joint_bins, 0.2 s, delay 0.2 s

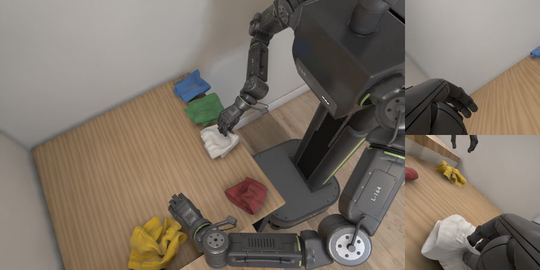R joints -9 45 -47 133 -24 -56 63, 350 -121 859, 28 10 -95, 94 17 29, 0, tips 16 42 101, 22 53 106, 4 52 106, -10 45 102, -23 46 91. L joints 52 37 -57 69 121 -51 -69, 597 114 966, 9 -47 -88, -33 82 -47, 40, tips 13 -13 104, 18 -66 105, 4 -66 105, -11 -66 102, -23 -68 92. Torso joints 793. Base. Camera 567 368 1802, -11 -48 -87, -92 38 -9

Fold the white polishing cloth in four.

127 128 129 127 125 130 130 0 128 128 128 128 128 128 128 128 128 128 128 128 128 128 128 128 128 128 127 128 128 128 128 128 128 128 128 128 128 128 128 128 128 128 128 128 128 128 128 128 128 128
